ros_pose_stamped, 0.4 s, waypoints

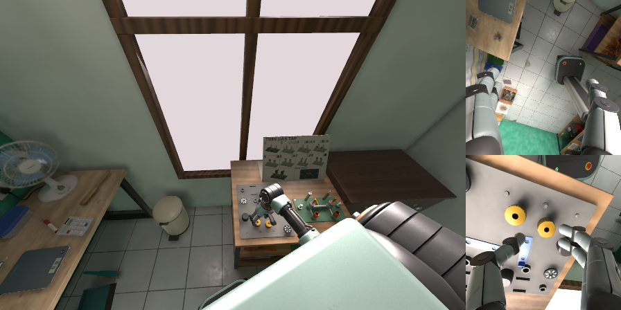R 349 -295 68, 1 9 -100, 4 99 9, 51, tips 0 -37 146, 12 32 147, -12 31 147. L 389 454 521, 1 -1 -100, 0 -100 1, 126, tips 0 75 145, 12 -74 147, -12 -74 147. Base. Head -26 46. Camera 125 -33 862, 63 -30 -72, -43 -90 0
right_pose: {position: {x: 0.3493, y: -0.2951, z: 0.0679}, orientation: {x: 0.021, y: 0.999, z: 0.047, w: 0.002}}
right_gripper: {position: 0.0508}
right_thumb: {thumb_x: 0.0000, thumb_y: -0.0366, thumb_z: 0.1458}
right_index: {index_x: 0.0115, index_y: 0.0315, index_z: 0.1471}
right_middle: {middle_x: -0.0115, middle_y: 0.0309, middle_z: 0.1469}
left_pose: {position: {x: 0.3887, y: 0.4540, z: 0.5207}, orientation: {x: 1.000, y: 0.000, z: 0.007, w: 0.004}}
left_gripper: {position: 0.1261}
left_thumb: {thumb_x: 0.0000, thumb_y: 0.0751, thumb_z: 0.1454}
left_index: {index_x: 0.0115, index_y: -0.0741, index_z: 0.1465}
left_middle: {middle_x: -0.0115, middle_y: -0.0741, middle_z: 0.1465}
base: {forward: 0.0000, left: 0.0000, turn_left: 0.000}
head: {pan: -0.449, tilt: 0.801}

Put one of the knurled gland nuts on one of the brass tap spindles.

right_pose: {position: {x: 0.3501, y: -0.2852, z: 0.0614}, orientation: {x: 0.021, y: 0.999, z: 0.048, w: 0.003}}
right_gripper: {position: 0.0399}
right_thumb: {thumb_x: 0.0000, thumb_y: -0.0284, thumb_z: 0.1443}
right_index: {index_x: 0.0115, index_y: 0.0253, index_z: 0.1456}
right_middle: {middle_x: -0.0115, middle_y: 0.0262, middle_z: 0.1454}
left_pose: {position: {x: 0.3887, y: 0.4532, z: 0.5209}, orientation: {x: 1.000, y: 0.000, z: 0.007, w: 0.004}}
base: {forward: -0.0001, left: -0.0001, turn_left: 0.000}
